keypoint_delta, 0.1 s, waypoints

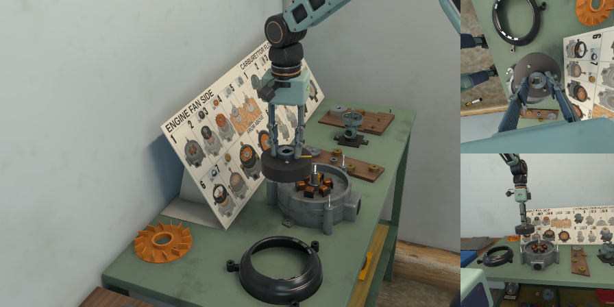R 94 588 1040, 0 100 0, -94 0 33, 41. Base. Camera 807, -3 50 87, 100 6 0

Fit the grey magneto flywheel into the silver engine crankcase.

R537492529484499497518500508 B500500500
